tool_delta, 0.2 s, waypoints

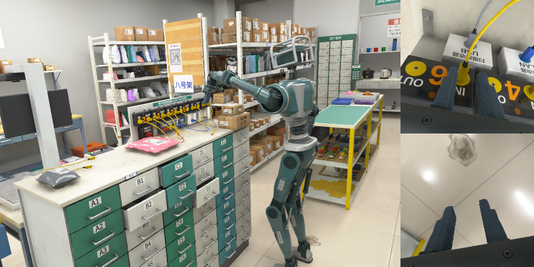R 768 931 2250, 1 100 0, -91 1 -41, 34. L 25 303 2223, -33 92 23, -58 0 -82, 26. Base. Camera 1515, -1 24 97, 100 6 0

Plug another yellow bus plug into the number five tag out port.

R500500500 L524529481494501486500
